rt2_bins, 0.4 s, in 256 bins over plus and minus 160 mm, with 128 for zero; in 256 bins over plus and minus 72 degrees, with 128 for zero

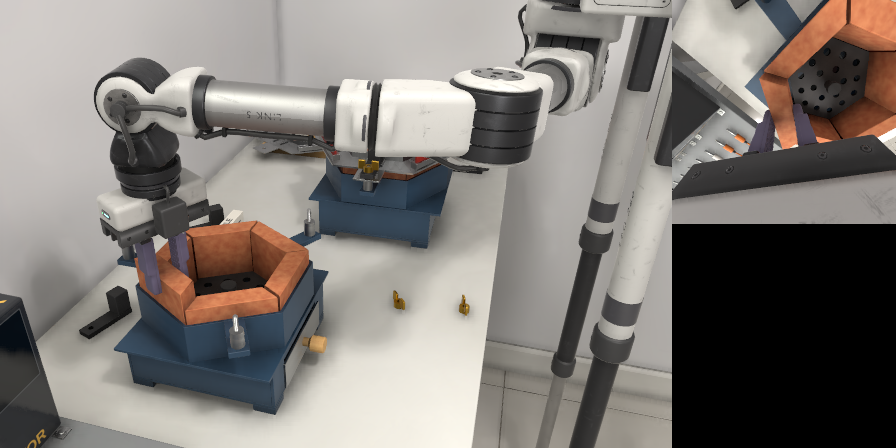R 676 440 943, 0 0 -100, -50 -86 0, 26. Base. Camera 306 975 1369, 25 -83 -50, -96 -28 0

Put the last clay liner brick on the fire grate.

0 129 128 120 128 128 128 254 128 128 128
